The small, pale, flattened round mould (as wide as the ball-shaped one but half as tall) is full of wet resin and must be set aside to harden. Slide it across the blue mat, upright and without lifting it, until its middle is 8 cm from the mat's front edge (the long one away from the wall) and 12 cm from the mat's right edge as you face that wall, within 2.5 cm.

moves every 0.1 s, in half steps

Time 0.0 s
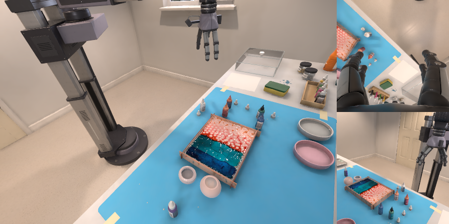C540 R535565427500600500488500599126t518426647i518574647m482574647r482426647e513504438

hold
R495500485500504500500
R487500461500512500500
R478500433500522500500
R470500412500530500500
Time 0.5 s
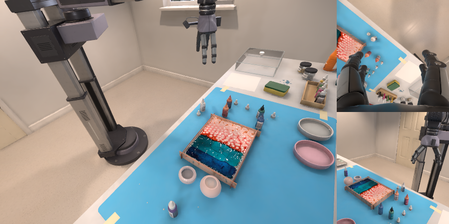C540 R532565417500600500499500600126t518426647i518574647m482574647r482426647e511504431

R465500399500534500500
R463500392500536500500
R465500394500536500500
R466500395500536500500
R465500394499536501500
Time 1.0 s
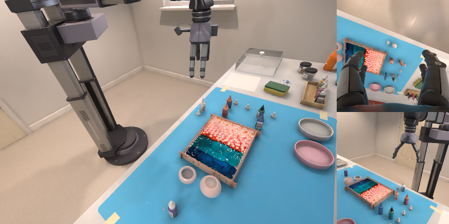C540 R522565389500600501531499595126t518426647i518574647m482574647r482426647e503504406

R463500395499536501500
R462500394499536501500
R465500394499534499500
R463500392499534499500
R463500395500536500500
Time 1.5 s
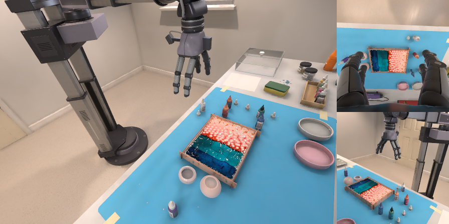C540 R512565361500600500560499580126t518426647i518574647m482574647r482426647e495504382

R465500394499536501500
R466500395499534501500
R465500394500536500500
R462500394500536500500
R463500395499534501500
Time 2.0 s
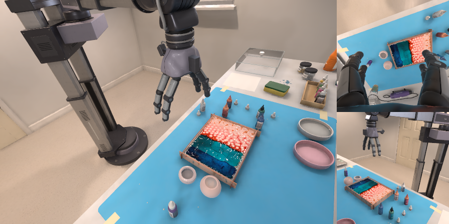C540 R502565333500600500582500557126t518426647i518574647m482574647r482426647e488504355

R465500397499534501500
R468500402500532500500
R468500408499532499500
R475500427499524499500
R482500448500518500500
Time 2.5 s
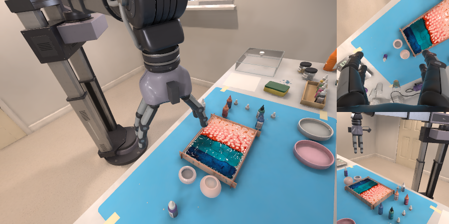C540 R494565311501600500594499533126t518426647i518574647m482574647r482426647e481504333

R492500471499510501500
R495500487499504501500
hold
hold
hold
R501504499
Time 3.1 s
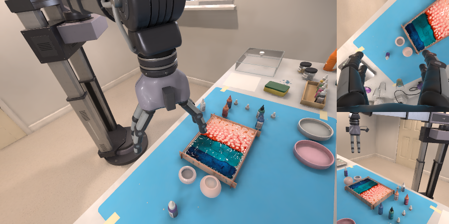C540 R493565308500600500595500530126t518426647i518574647m482574647r482426647e480504329

R500512500e500512500
R500526500e500526500
R500540500e500538500
R500550500e500544500
R500560500e500548500
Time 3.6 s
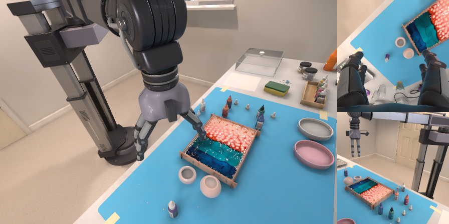C540 R493573308500600500595500530126t518426647i518574647m482574647r482426647e480511329

R500558500e500546500
R500560500e500546500
R500558500e500546500
R500558500e500544500
R500560500e500546500
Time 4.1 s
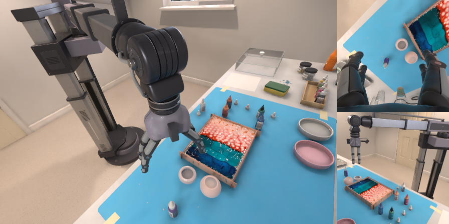C540 R493585308500600500595500530126t518426647i518574647m482574647r482426647e480524329

R500562500e500546500
R500560500e500546500
R500560500e500546500
R500560500e500546500
R500558500e500546500
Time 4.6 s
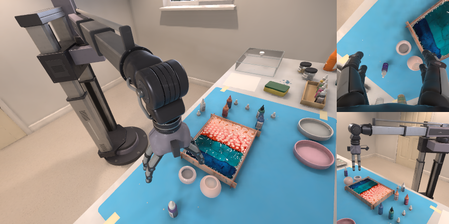C540 R493598308500600500595500530126t518426647i518574647m482574647r482426647e480536329

R500550500e500546500
R500536500e500536500
R500518500e500518500
hold
hold
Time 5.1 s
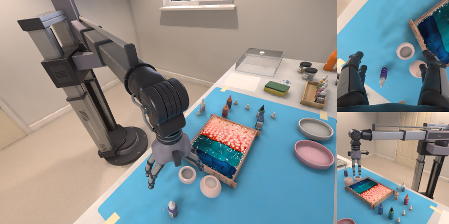C540 R493605308500600500595500530126t518426647i518574647m482574647r482426647e480544329

hold
hold
R499500501
hold
R500500503
hold
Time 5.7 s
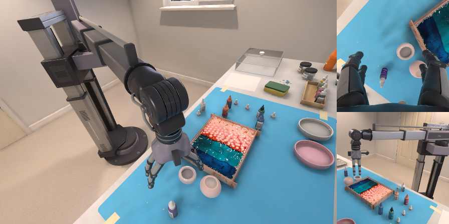C540 R493605308500600500595500530126t518426647i518574647m482574647r482426647e480543329

hold
hold
R499504499
R499518499e499518499
R500536500e499534499
R500550500e500546500
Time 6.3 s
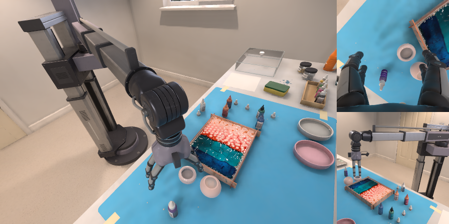C540 R493608308500600500595500530126t518426647i518574647m482574647r482426647e480547329

R500552500e500548500
R500548500e500546500
R500536500e500536500
hold
hold
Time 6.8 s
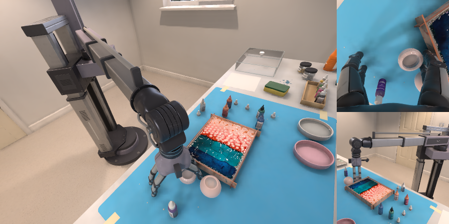C540 R493619308500600500595500530126t518426647i518574647m482574647r482426647e480557329

hold
hold
R496500499
R491500498
R487500496
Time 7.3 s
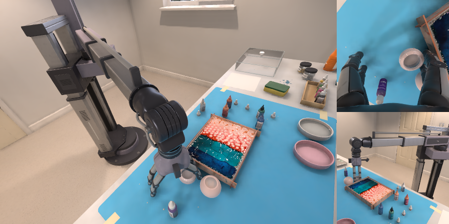C540 R492618308500600500595500530126t518426647i518574647m482574647r482426647e479557329

R483500495500498500500
R479500494
R474500493
R470500491
R466500490
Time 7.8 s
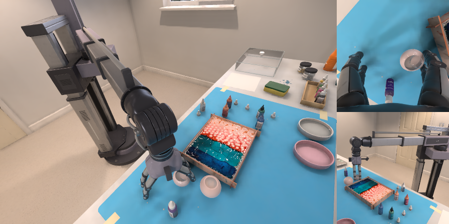C540 R486618306500600500595500531126t518426647i518574646m482574647r482426647e474557328

R464500489
R464500489
R461500489
R460500487
R460500487
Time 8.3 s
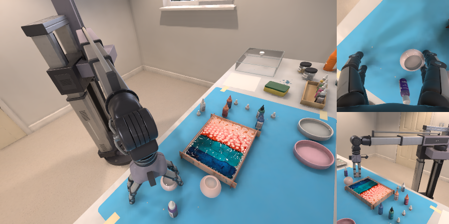C540 R477618303500600500595500531126t518426647i518574646m482574647r482426647e465557325

R461500489
R461500489
R460500487
R463500487
R468500490
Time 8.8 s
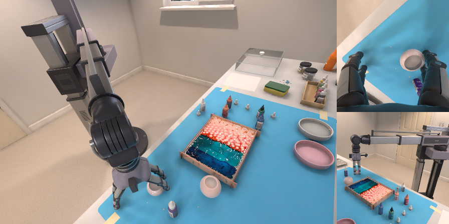C540 R466618300500600500595500531126t518426647i518574646m482574647r482426647e455557323

R471500490
R473500491
R476500491
R481500494
R486500495
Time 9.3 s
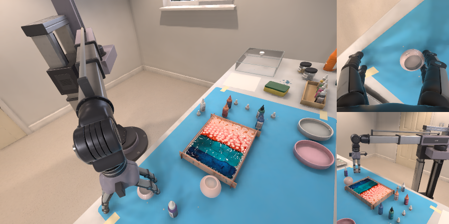C540 R460618298500600500595500531126t518426647i518574646m482574647r482426647e449557321

R490500496
R494500497
R500500500
R506500503
hold
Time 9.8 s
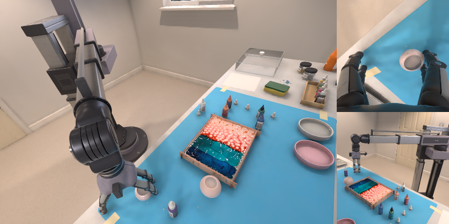C540 R459618298500600500595500531126t518426647i518574647m482574647r482426647e449557321

hold
hold
hold
hold
R500492500e500492500
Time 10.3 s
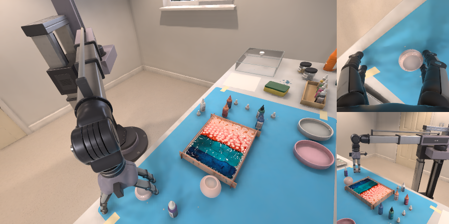C540 R459618298500600500595500531126t518426647i518574647m482574647r482426647e449557321

R500478500e500478500
R500462500e500464500
R500448500e500456500
R500438500e500454500
R500438500e500454500
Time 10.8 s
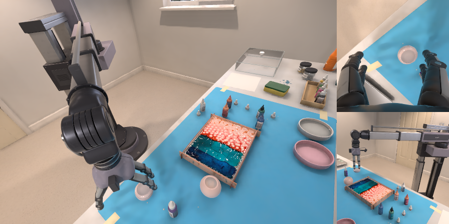C540 R459609298500600500595500531126t518426647i518574647m482574647r482426647e449547321

R500440500e500456500
R500442500e500454500
R500442500e500454500
R500442500e500454500
R500446500e500456500
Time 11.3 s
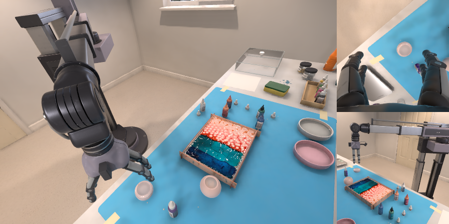C540 R459596298500600500595500531126t518426647i518574647m482574647r482426647e449535321

R500456500e500456500
R500472500e500472500
hold
hold
hold
